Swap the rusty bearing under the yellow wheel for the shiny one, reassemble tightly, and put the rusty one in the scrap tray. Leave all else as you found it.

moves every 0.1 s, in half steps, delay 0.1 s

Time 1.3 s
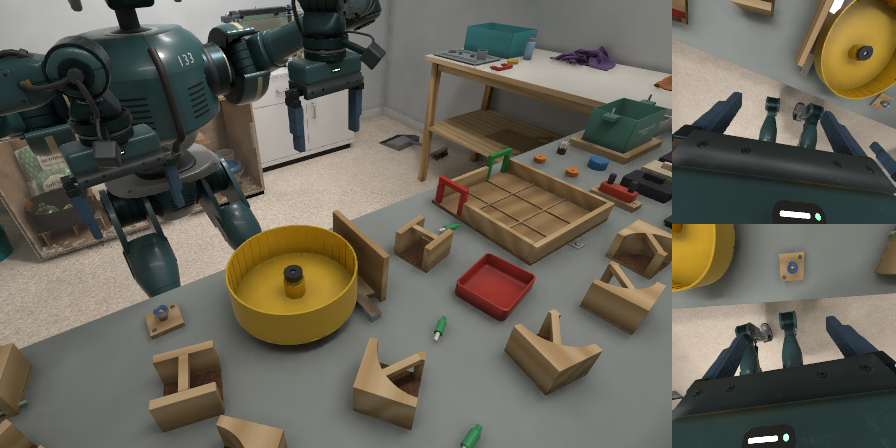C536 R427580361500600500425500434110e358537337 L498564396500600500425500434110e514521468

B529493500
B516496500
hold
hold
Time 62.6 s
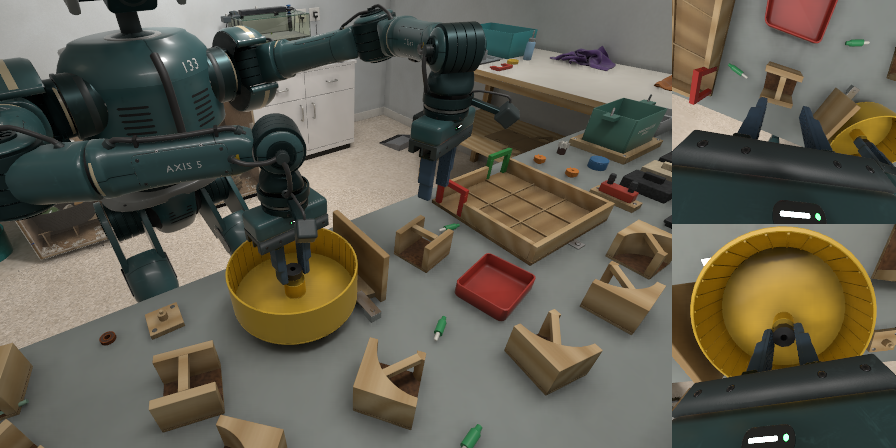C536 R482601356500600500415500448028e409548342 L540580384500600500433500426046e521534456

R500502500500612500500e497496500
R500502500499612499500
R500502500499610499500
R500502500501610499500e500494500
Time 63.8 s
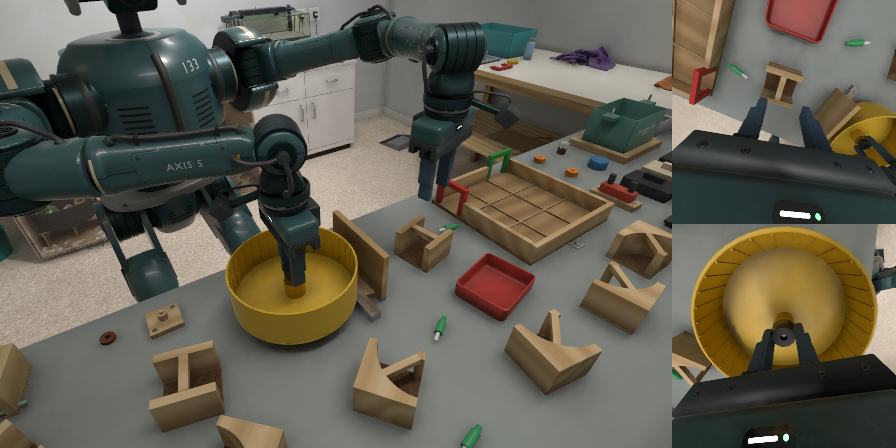C536 R482602356499600500441500581032e409547343 L540580384500600500433500426046e521534456

R500500500500384500500e499502499
R500498500500384500500
R500498500500386500500
R500500500500384500500e500498500
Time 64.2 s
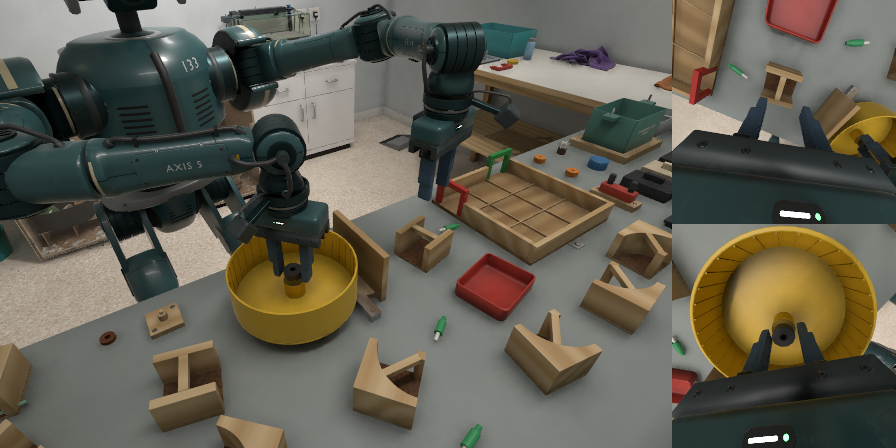C536 R482602356500600500402500521036e409548342 L540580384500600500433500426046e521534456

R501500499499384501500
R500500500499384501500
R500500500501384501500
R500500500501384501500e500500500
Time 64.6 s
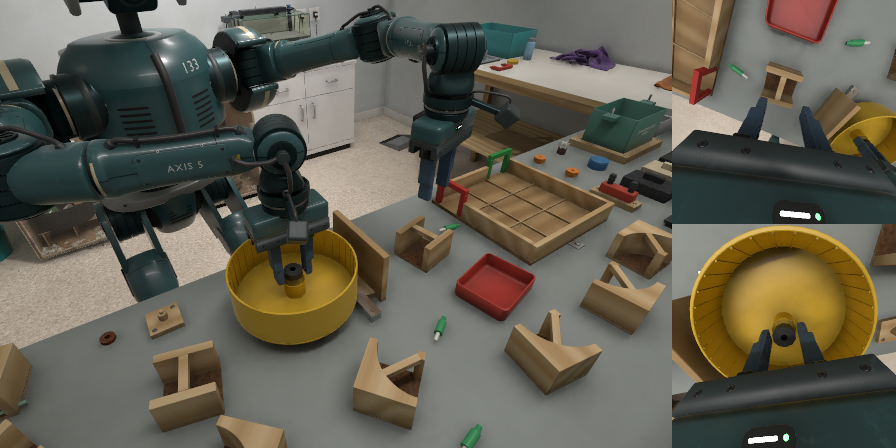C536 R482602356500600500419500441036e409548342 L540580384500600500433500426046e521534456

R500500500500384500500
R500500500499384501500
R500500500499386501500
R500500500499384501500e500502500
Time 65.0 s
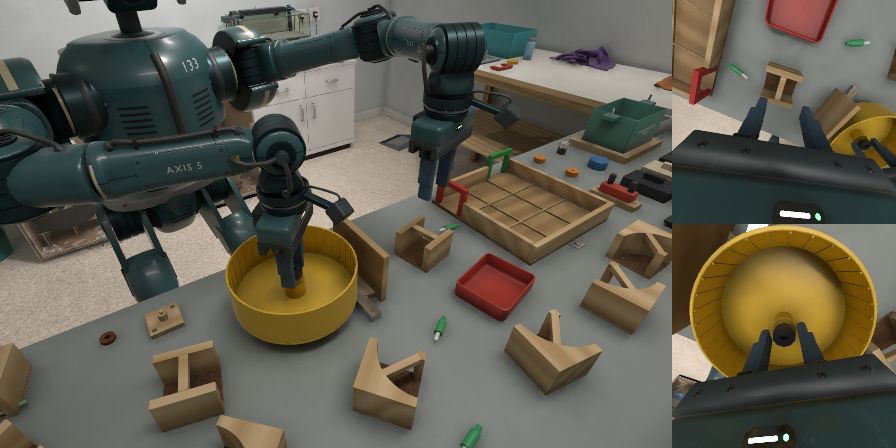C536 R482602356500600500490500401036e409549342 L540580384500600500433500426046e521534456

R500500500500384500500
R500500500501386501500e500500500
R500500500500386503500
R500500500499384501500
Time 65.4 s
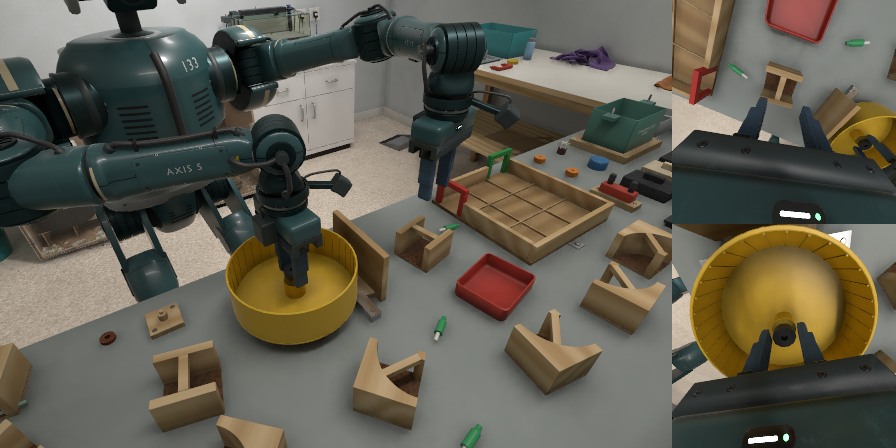C536 R482602356500600500574500433036e409549342 L540580384500600500433500426046e521534456

R500500500500384500500e500496500
R500500500500384500500
R500498500500386500500
R500500500499400501486
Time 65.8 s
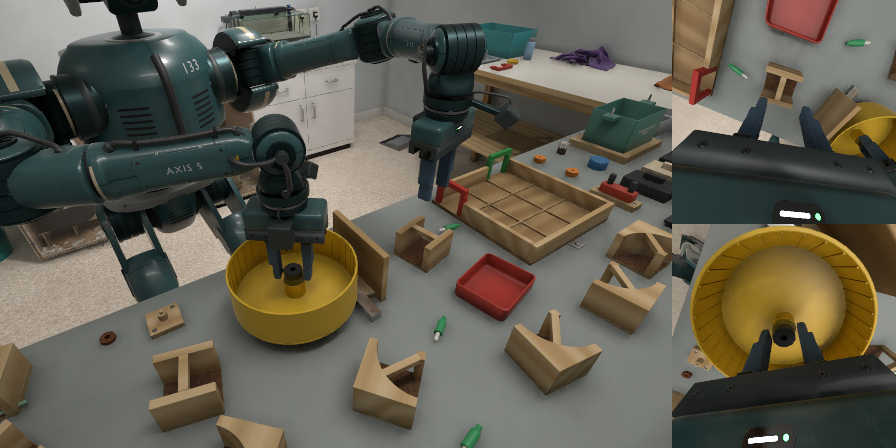C536 R482601356500600500599500510036e409550342 L540580384500600500433500426046e521534456

R500500500500478500500
R500500500500562500500e501492501
R500500500500606500500
R500500500500616500500
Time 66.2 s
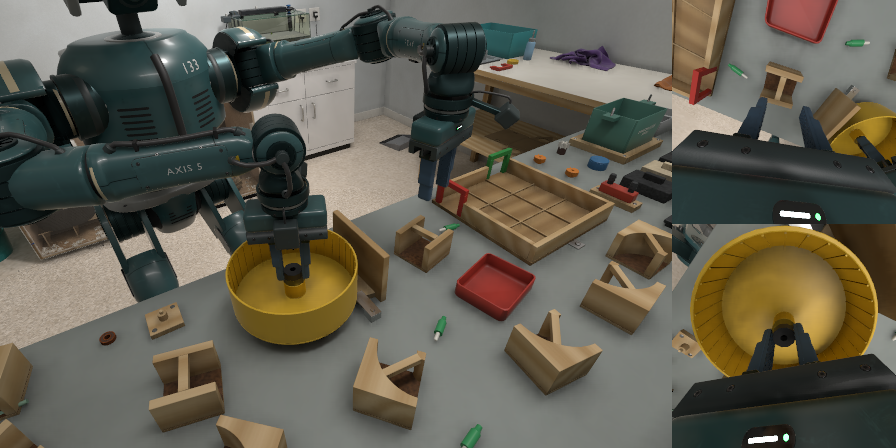C536 R482602356500600500599500488027e409549342 L540580384500600500433500426046e521534456

R500500500501614499493
R500500500500616497504e499496499
R500500500499616499500
R500500500500614500500
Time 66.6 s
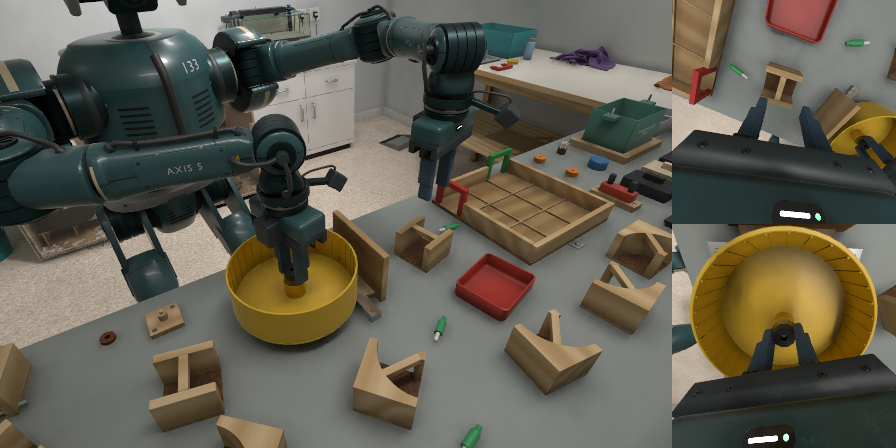C536 R482602356500600500566500425027e409549342 L540580383500600500433500426046e521534456

R500500500500616500500
R500500500499616499500e500496500
R500500500499616499500
R499500501499616499500e500494500
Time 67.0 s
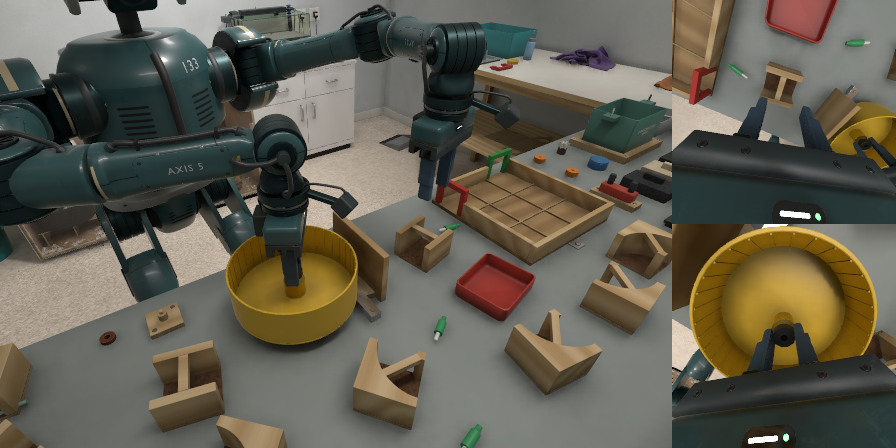C536 R482602356500600500488500401027e409549342 L540580383500600500433500426046e521534456

R499500501500614500500
R499500501501614499500e500494500
R499500501501616499500
R499500501501616499500
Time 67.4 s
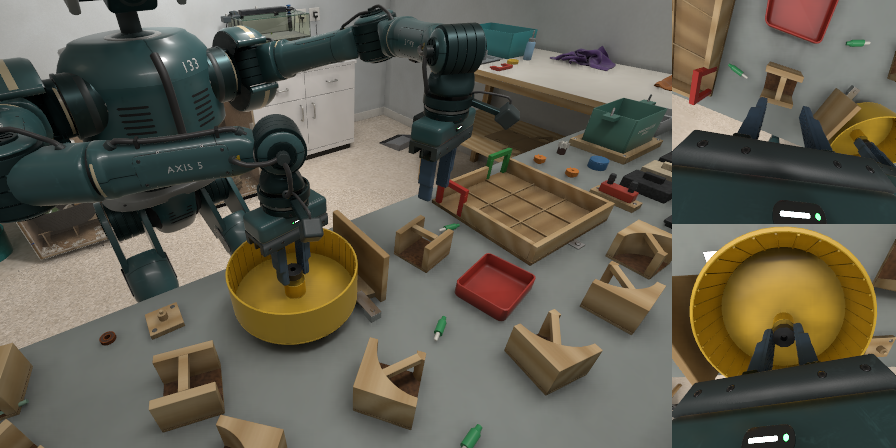C536 R482602356500600500418500442027e409548342 L540581384500600500433500426046e521534456

R499500501500614500500
R500500500499616499500e501492501
R500500500500616497500
R500500500500616497500
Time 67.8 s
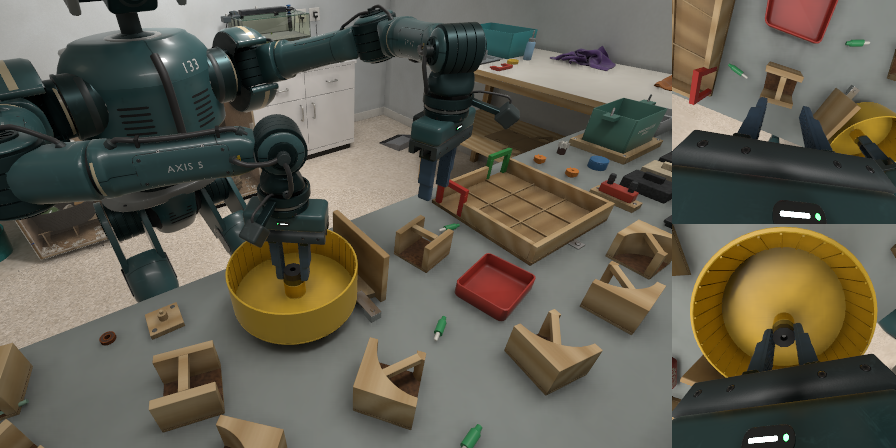C536 R482602356499600500405499532027e409547343 L540580384500600500433500426046e521534456

R500500500499616499500
R500500500499608499500e500494500
R500500500499570499500
R500500500499526499500
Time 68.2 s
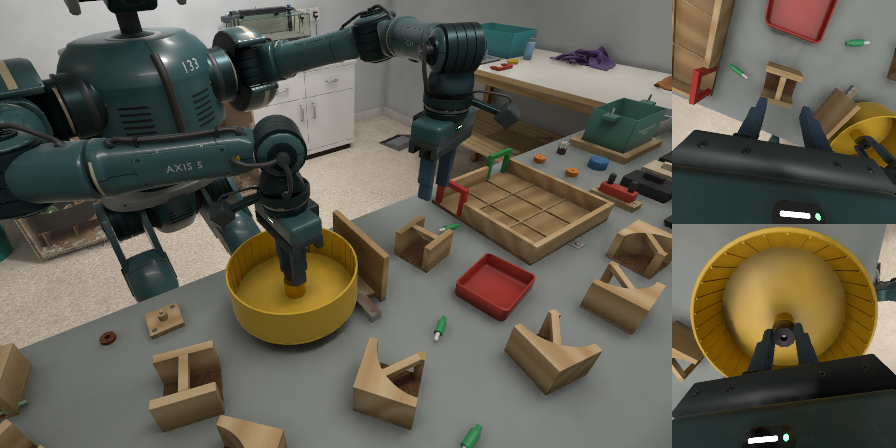C536 R482602356499600501449499586027e409547343 L540580383500600500433500426046e521534456

hold
hold
R500500500499454499510
R500500500500406500509
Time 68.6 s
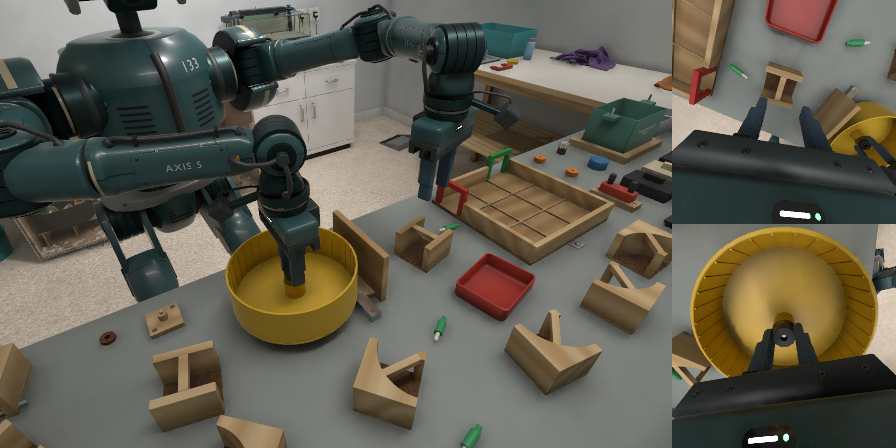C536 R482602356500600501448499585029e409547342 L540580384500600500433500426046e521534456

R500500500499386501500e501500501
R500500500499386501500
R500498500500384500500
R500500500500384500500e499502499
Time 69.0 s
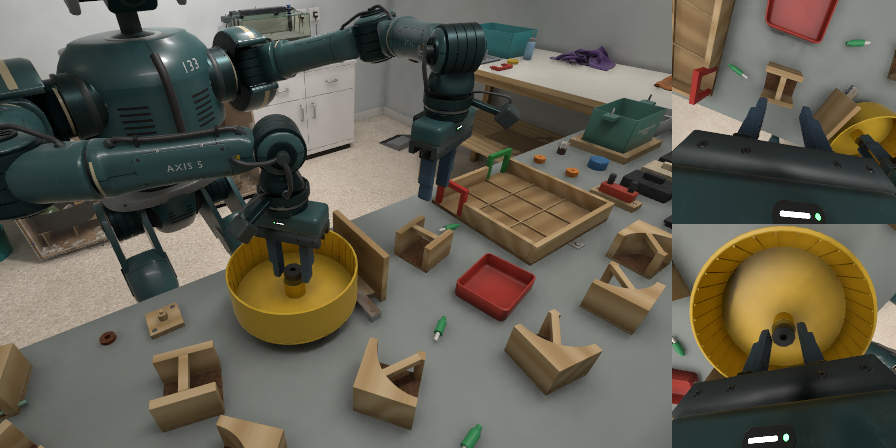C536 R482602356500600500400500510036e409548342 L540580384500600500433500426046e521534456

R500500500500386500500
R500500500499384501500
R500500500500384503500e501502501
R500500500500384503500
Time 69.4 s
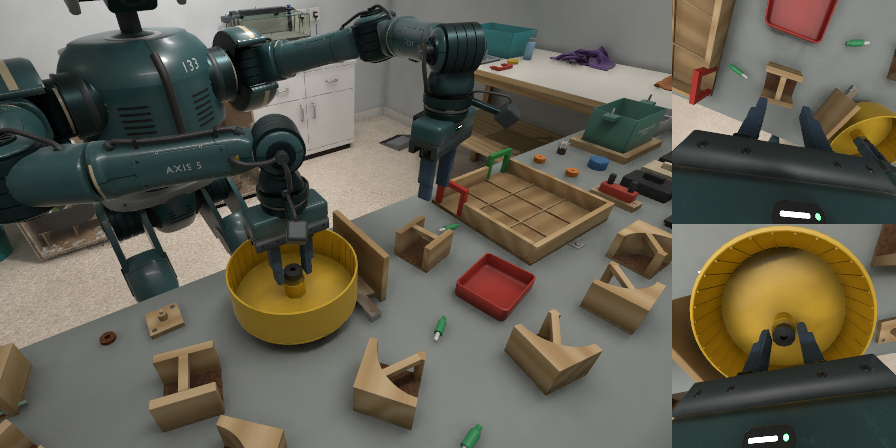C536 R482602356500600500419500441036e409549342 L540580384500600500433500426046e521534456

R500500500500386500500
R500502500500386500500e499502499
R500500500499386501500
R500498500499386501500
